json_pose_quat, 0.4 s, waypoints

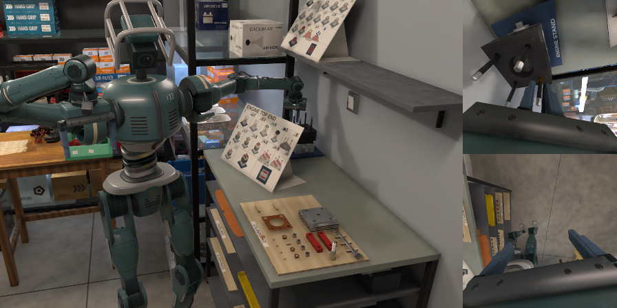R 360 -298 418, 0 0 -100, 0 -100 0, 110. L -54 845 171, -21 25 -95, -76 -65 0, 20. Base. Camera 1400 -588 842, -75 54 -40, 58 82 1
{"right": {"position": [0.360, -0.298, 0.418], "rotation": [0.000, 1.000, 0.000, -0.001], "gripper": 0.110}, "left": {"position": [-0.054, 0.845, 0.171], "rotation": [0.069, -0.897, 0.410, 0.149], "gripper": 0.020}, "base": [0.000, 0.000, 0.000]}

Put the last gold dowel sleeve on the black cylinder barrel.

{"left": {"position": [-0.039, 0.834, 0.234], "rotation": [0.113, -0.896, 0.385, 0.190], "gripper": 0.022}}
